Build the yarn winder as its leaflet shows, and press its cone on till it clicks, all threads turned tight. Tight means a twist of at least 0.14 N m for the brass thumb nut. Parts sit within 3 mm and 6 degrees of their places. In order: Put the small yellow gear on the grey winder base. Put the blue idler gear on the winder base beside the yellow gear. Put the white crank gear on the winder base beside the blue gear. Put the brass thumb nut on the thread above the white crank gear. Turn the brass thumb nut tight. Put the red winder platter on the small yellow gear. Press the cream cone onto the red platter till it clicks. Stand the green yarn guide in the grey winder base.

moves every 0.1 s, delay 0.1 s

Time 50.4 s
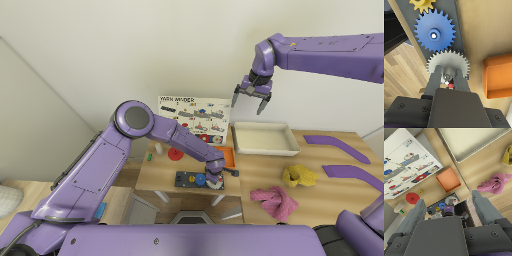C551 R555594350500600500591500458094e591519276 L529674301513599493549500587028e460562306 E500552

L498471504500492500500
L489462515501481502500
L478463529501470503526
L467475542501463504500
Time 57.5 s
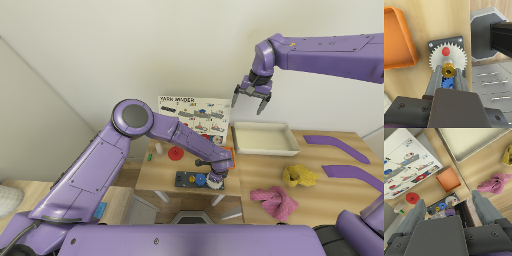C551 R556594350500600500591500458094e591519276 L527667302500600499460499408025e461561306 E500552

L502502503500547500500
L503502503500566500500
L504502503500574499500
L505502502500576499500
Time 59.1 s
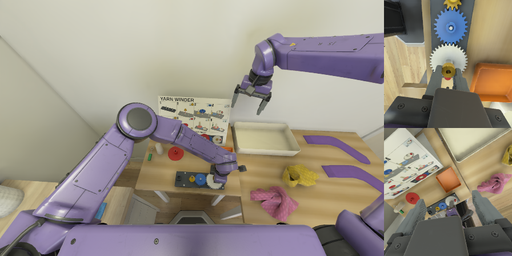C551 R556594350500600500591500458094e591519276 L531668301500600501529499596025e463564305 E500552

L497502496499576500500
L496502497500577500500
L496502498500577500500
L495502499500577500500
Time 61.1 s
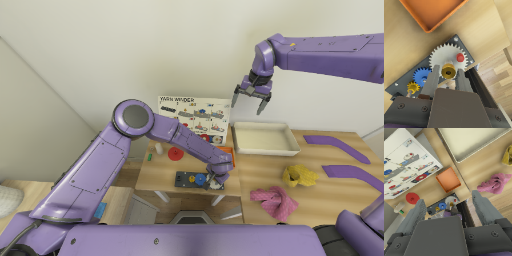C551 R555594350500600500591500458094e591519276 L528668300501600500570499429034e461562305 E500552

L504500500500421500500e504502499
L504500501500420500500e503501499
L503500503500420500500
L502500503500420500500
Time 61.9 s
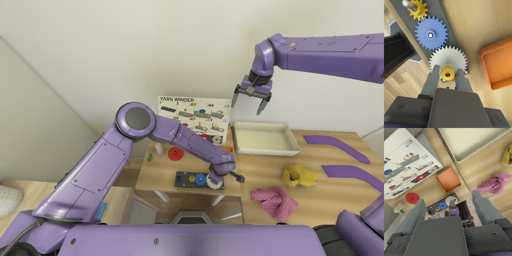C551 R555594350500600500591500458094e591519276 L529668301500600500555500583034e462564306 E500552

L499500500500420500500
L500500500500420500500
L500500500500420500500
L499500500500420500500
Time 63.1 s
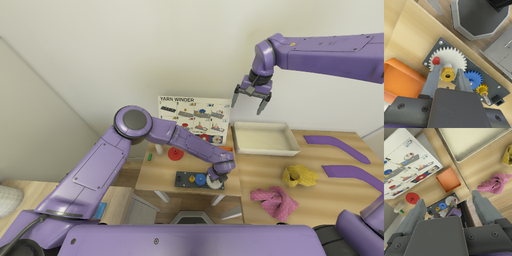C551 R555594350500600500591500458094e591519276 L529668301500600499408499460034e458569307 E500552

L499500499500494500500
L499500499500539500466
L500500500500566500500e505491498
L500500500500577500500
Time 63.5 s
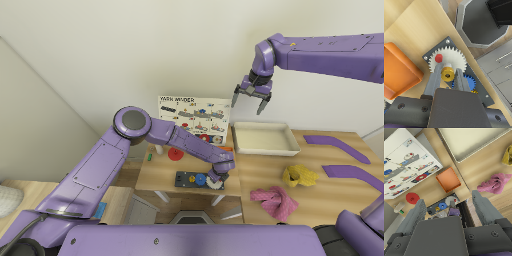C551 R555594350500600500591500458094e591519276 L529668301500600499417500444026e457570308 E500552

L500500500500579500500
L500500500500580500500
L500500500500580500500
L500500500500580500500
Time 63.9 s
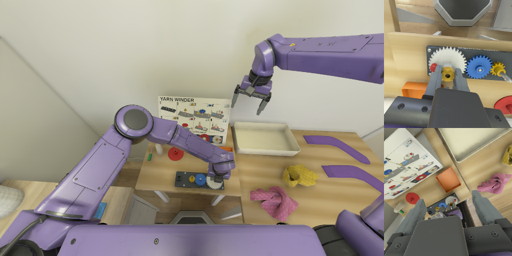C551 R555594350500600500591500458094e591519276 L529669301499600500404500528026e459568307 E500552

L500500500500580500500e506491497
L500500500500580500500
L500500500500580500500
L500500500500580500500
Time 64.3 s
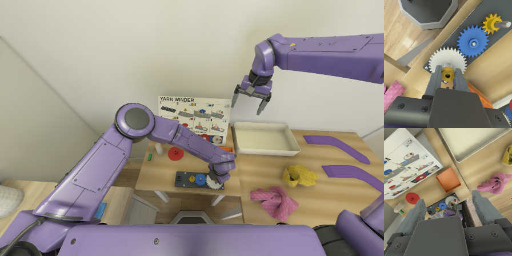C551 R555594350500600500591500458094e591519276 L529668301499600500462500592026e461565306 E500552

L500500500500580500500
L500500500500580500500
L500500500500580500500
L500500500500580500500
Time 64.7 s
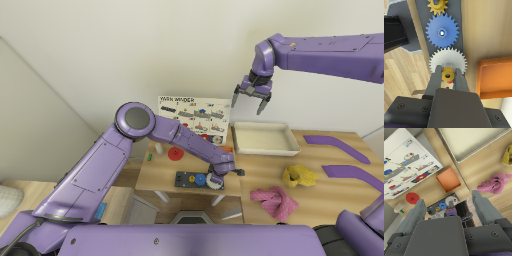C551 R555594350500600500591500458094e591519276 L529668301500600501548500588026e461564306 E500552

L500500500500580500500e501496499
L500500500500580500500
L500500500500580500500
L500500500500580500500
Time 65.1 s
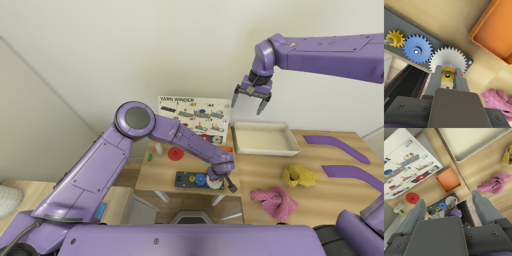C551 R555594350500600500591500458094e591519276 L529668301500600501596500528026e462563306 E500552

L500500500500580500500
L500500500500580500500e502498499
L500500500500580500500
L500500500500567500500
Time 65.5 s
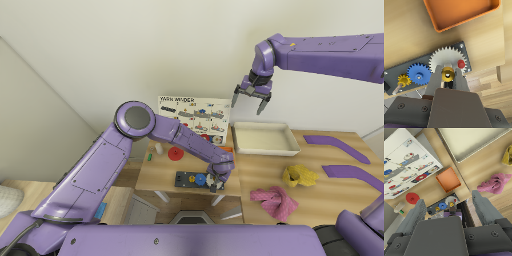C551 R555594350500600500591500458094e591519276 L529669301501600500575500434026e462563305 E500552

L500500500500543500500
hold
hold
hold
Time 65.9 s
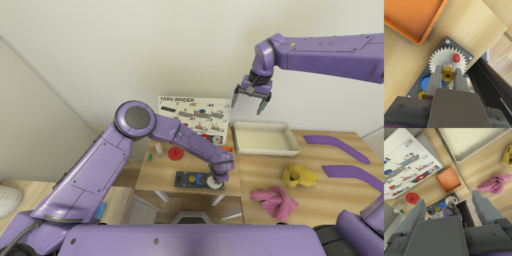C551 R555594350500600500591500458094e591519276 L529669301501600500536500407026e462562305 E500552

hold
L500500500500476500510
L500500500500451500508e502498499
L500500500500430500500
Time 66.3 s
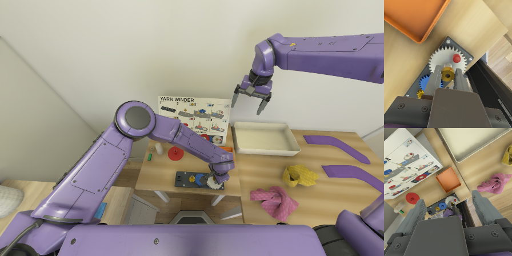C551 R555594350500600500591500458094e591519276 L529669301501600500546500411036e462562305 E500552

L500500500500423500500
L500500500500421500500
L500500500500420500500
L500500500500420500500
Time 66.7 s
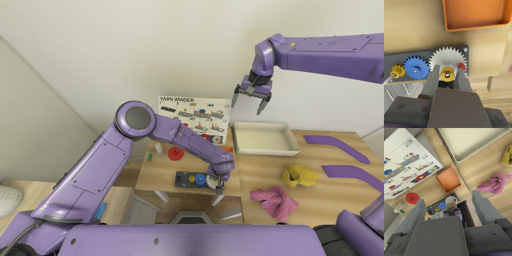C551 R555594350500600500591500458094e591519276 L529669301500600500594500465034e462562305 E500552

L500500500500420500500e500501500
L500500500500420500500
L500500500500420500500
L500499500500420500500
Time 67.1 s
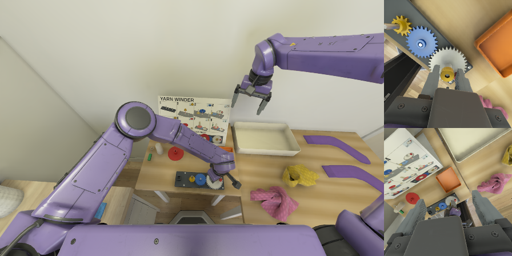C551 R555594350500600500591500458094e591519276 L529668301500600500580500560034e462563305 E500552

L500500500500420500500
L499500499500420500500
L499500499500420500500e498502501
L499500500501420500500
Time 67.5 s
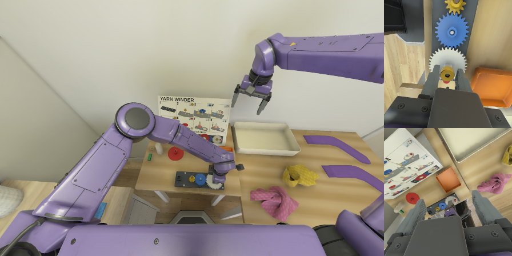C551 R555594350500600500591500458094e591519276 L529668301499600500503500600034e461565306 E500552

L500500500501420500500
L500500500500420500500
L500500500500420500500
L500500500500420500500
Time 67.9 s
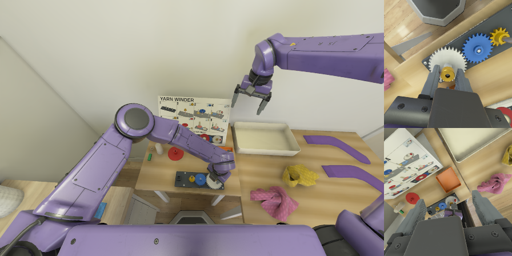C551 R555594350500600500591500458094e591519276 L529668301499600500424500565034e460566306 E500552

L500500500500420500500e498504501
L500500499500420500500
L500500499500421500500
L500500499500420500500
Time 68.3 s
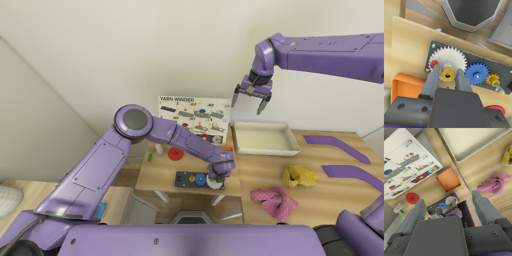C551 R555594350500600500591500458094e591519276 L529668301500600500402500481034e459567307 E500552

L500500500500428500500
L500500500500469500500
L500500500500518500466
L500500500500556500500
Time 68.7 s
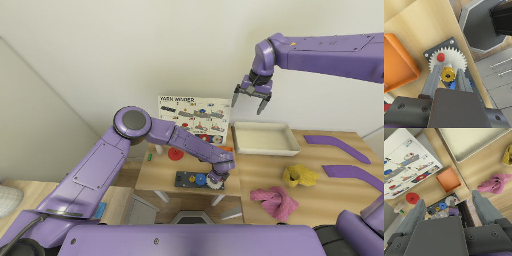C551 R555593350500600500591500458094e591519276 L529668301500600500433500425034e457570308 E500552

L500500500500573500500
L500500500500578500500e508490497
L500500500500580500500
L500500500500580500500
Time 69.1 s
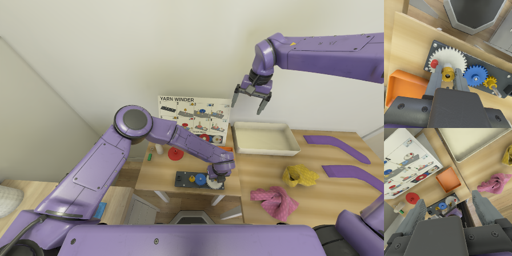C551 R555594350500600500591500458094e591519276 L529668301500600499400500495026e459568307 E500552

L500500500500580500500
L500500500500580500500
L500500500500580500500
L500500500500580500500
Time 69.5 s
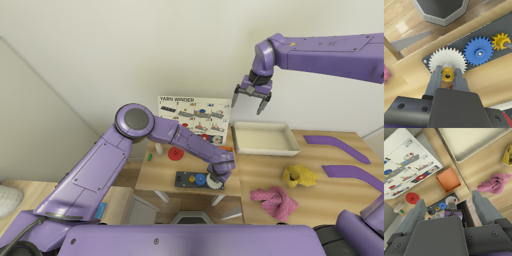C551 R555594350500600500591500458094e591519276 L529669301499600500434500575026e460566306 E500552

L500500500500580500500
L500500500500580500500e503493498
L500500500500580500500
L500500500500580500500
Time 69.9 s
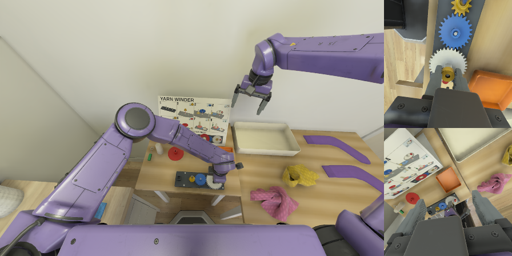C551 R555594350500600500591500458094e591519276 L529669301499600500506500600026e461565306 E500552

L500500500500580500500
L500500500500580500500
L500500500500580500500
L500500500500580500500
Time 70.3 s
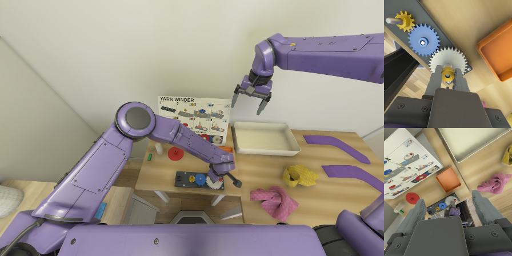C551 R555594350500600500591500458094e591519276 L529669301500600501587500549026e462563306 E500552

L500500500500580500500e502498499
L500500500500580500500
L500500500500580500500
L500500500500580500500
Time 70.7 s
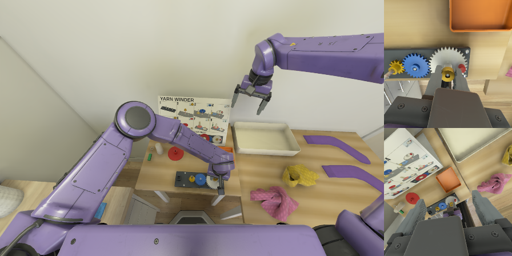C551 R555594350500600500591500458094e591519276 L529669301501600501593500462026e462563305 E500552

L500500500500576500500e502498499
L500500500500555500500
L500500500500531500500
hold
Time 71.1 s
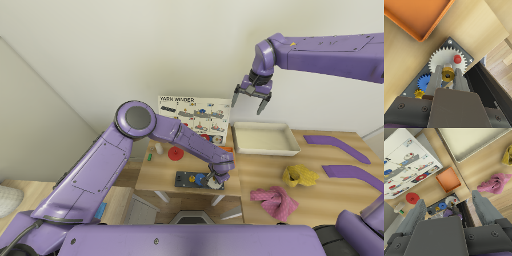C551 R555594350500600500591500458094e591519276 L529669301501600500541500409026e462562305 E500552

hold
hold
hold
L500500500500476500510
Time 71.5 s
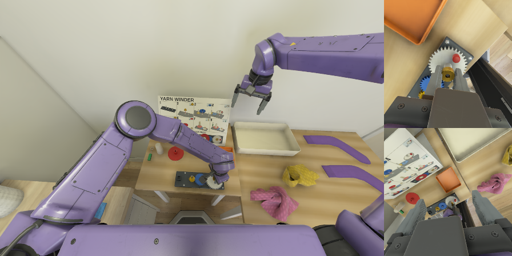C551 R555594350500600500591500458094e591519276 L529669301501600500536500407026e462562305 E500552

L500500500500451500508
L500500500500430500500e493510504
L500500500500423500500
L500500500500421500500
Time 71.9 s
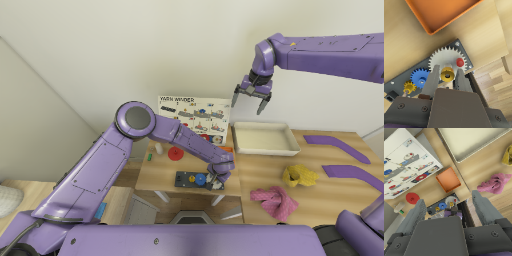C551 R555594350500600500591500458094e591519276 L529669301500600500577500436034e462563305 E500552

L500500500500420500500
L500500500500420500500
L500500500500420500500
L500499500500420500500
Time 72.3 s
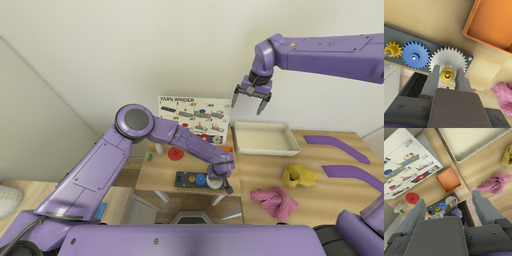C551 R555594350500600500591500458094e591519276 L529669301500600501598500520034e460566306 E500552

L499499500500420500500e497504501
L499500499500420499500
L500500499500420500500
L500500499500420500500
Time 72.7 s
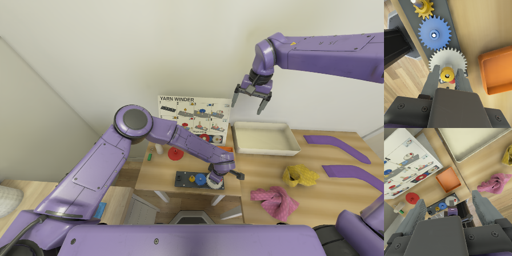C551 R556593350500600500591500458094e591519276 L529668301500600500556500583034e459568307 E500552

L500500500500420500500
L500500500500420500500
L500500500500420500500
L500500500500420500500
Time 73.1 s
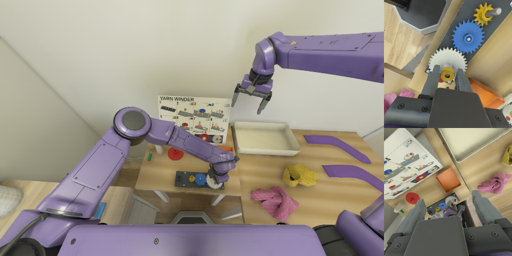C551 R555593350500600500591500458094e591519276 L529668301500600500459500591034e457570308 E500552

L500500500500420500500
L500500500500420500500
L500500500500420500500
L500500500500420501500
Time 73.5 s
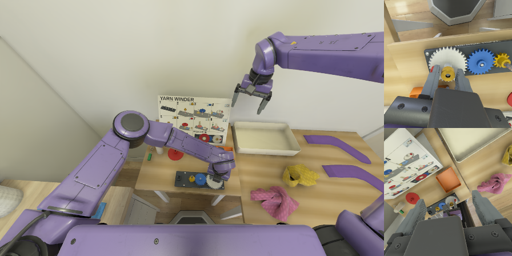C551 R555593350500600500591500458094e591519276 L529668301500600499403500526034e455574308 E500552

L500500500500420501500
L500500500500421501500e494512500
L500500499500429500500
L500500500500470500500
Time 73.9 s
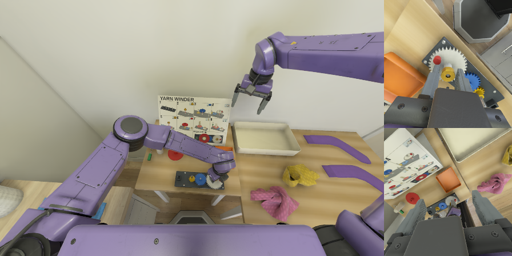C551 R555593350500600500591500458094e591519276 L529668301500600499413499450034e453579309 E500552

L499500499500517500466
L499500500500555500500
L500500500500573500500
L500500500500579500500
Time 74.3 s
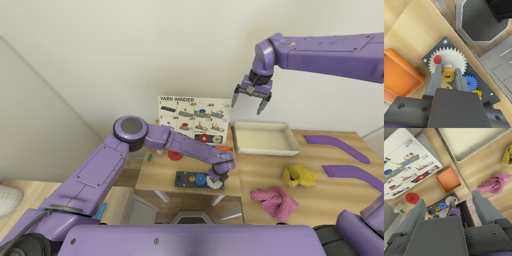C551 R555593350500600500591500458094e591519276 L529669301500600499412499453025e453580309 E500552

L500500500500580500500
L500500500500580500500
L500500500500580500500
L500500500500580499500
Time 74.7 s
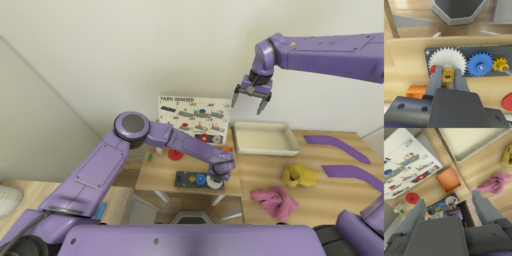C551 R556593350500600500591500458094e591519276 L529669301499600500408499539025e455575308 E500552

L500500500500580499500
L500500500500580500500
L500500500500580500500e506488498
L500500500500580500500
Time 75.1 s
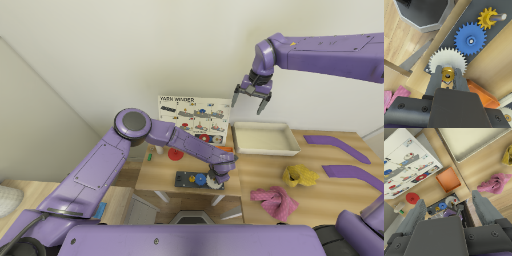C551 R555593350500600500591500458094e591519276 L529669301499600500473499596025e457571308 E500552

L501500500500580500500
L501500500500580500500
L501500500500580500500
L501500500499580500500
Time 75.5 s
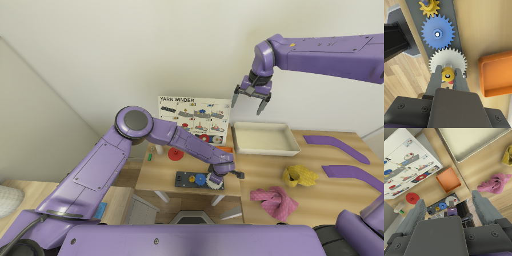C551 R556594350500600500591500458094e591520276 L529669301500600501558499581025e459569307 E500552

L500500500500580500500
L500500500500580500500
L500500500500580500500
L500500500500580500500
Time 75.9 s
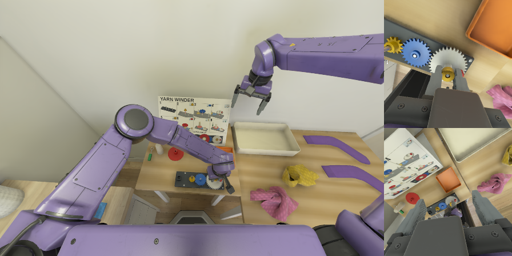C551 R555594350500600500591500458094e591520276 L529669301500600501600500506025e460567307 E500552

L500500500500580500500
L500500500500580500500
L500500500500576500500
L500500500500555500500
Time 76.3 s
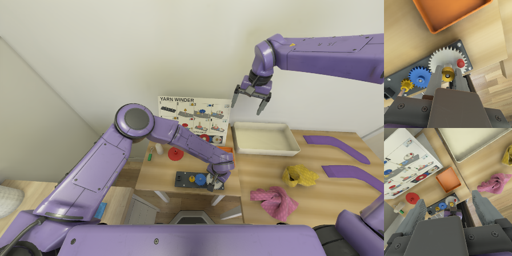C551 R555594350500600500591500458094e591520276 L529669301501600500567499426025e460566306 E500552

L500500500500531500500
hold
hold
hold
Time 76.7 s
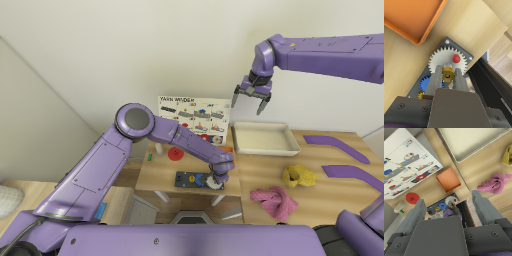C551 R555594350500600500591500458094e591520276 L529669301501600500535499407025e461565306 E500552

hold
L500500500500475500510e502498499
L500500500500450500509
L500500500500430500500
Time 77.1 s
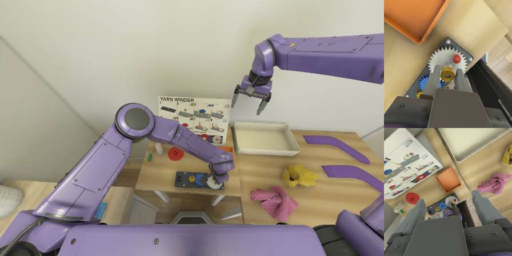C551 R555594350500600500591500458094e591519276 L529669301501600500546499411035e461565306 E500552

L500500500500423500500
L500500500500421500500
L500500500500420500500
L500500500500420500500e498504501
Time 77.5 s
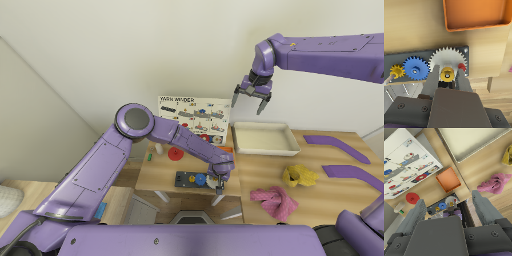C551 R555594350500600500591500458094e591519276 L529669301501600500597500476034e460566306 E500552

L500500500500420500500
L500500500500420500500
L500500500500420500500
L499500499500420500500
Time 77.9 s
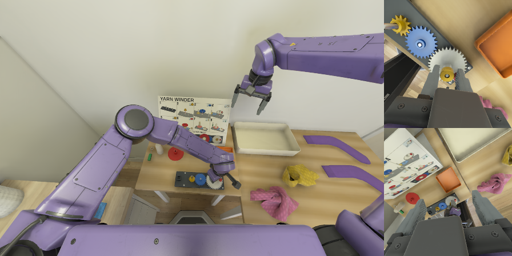C551 R555594350500600500591500458094e591519276 L529669301500600501580500560034e460567307 E500552

L499500499500421500500
L499500500500421500500e497505501
L500499500500420500500
L500500500500420500500
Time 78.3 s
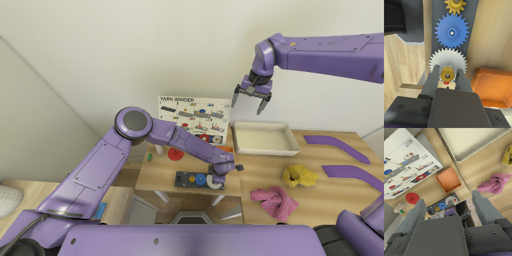C551 R556593350500600500591500458094e591519276 L529669301499600500503500600034e458569307 E500552

L500499500500420500500
L500500500500420500500
L500500500500420500500
L500500500500420500500
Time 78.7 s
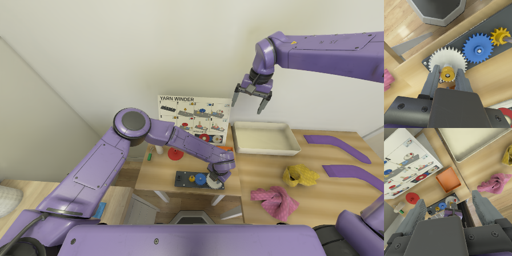C551 R555593350500600500591500458094e591519276 L529668301500600500424500565034e456571308 E500552

L500500500500420500500
L500500499500420501500
L500500499500420501500
L500500500500420501500
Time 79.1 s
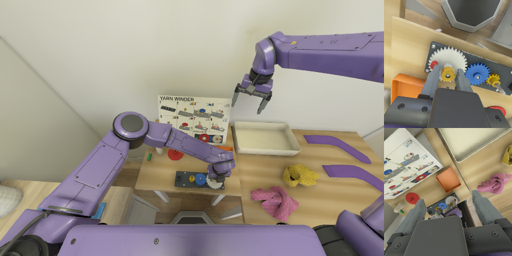C551 R555593350500600500591500458094e591519276 L529668301500600499402500481034e454576308 E500552

L500500500501428500500
L500500500500469500500
L500500500500517500466
L499500500500554500500
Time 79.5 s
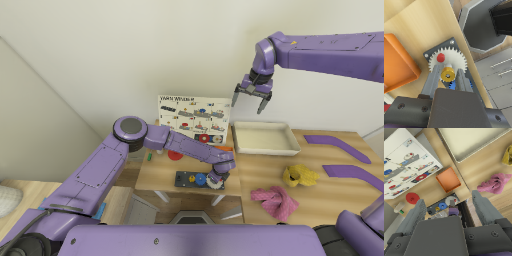C551 R555593350500600500591500458094e591519276 L529668301500600499432500426034e452580309 E500552

L500500500500571500500
L500500500500576500500
L500500500500577500500
L500500500500577500500e508483499
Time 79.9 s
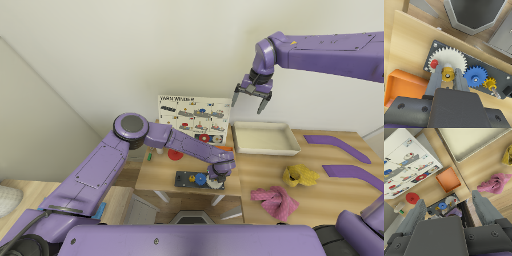C551 R555593350500600500591500458094e591519276 L529668301499600499400499493026e454577309 E500552

L500500500500577500500
L500500500500578500500
L500500500500578499500
L500500500500578499500
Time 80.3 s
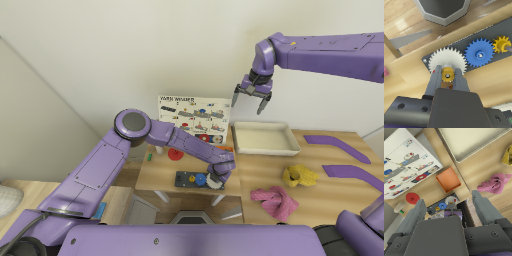C551 R555593350500600500591500458094e591519276 L529669301499600500422499563026e457572308 E500552

L500500500500578500500
L500500500500578500500
L500500500500577500500
L500500500500577500500
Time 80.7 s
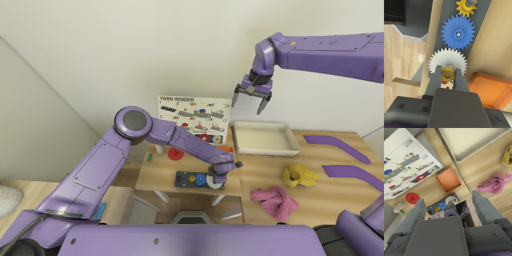C551 R555593350500600500591500458094e591519276 L529669301500600501509499600026e458569307 E500552

L501500500500577500500
L501501500500578500500
L500501500500578500500
L500501500500578500500e505493498
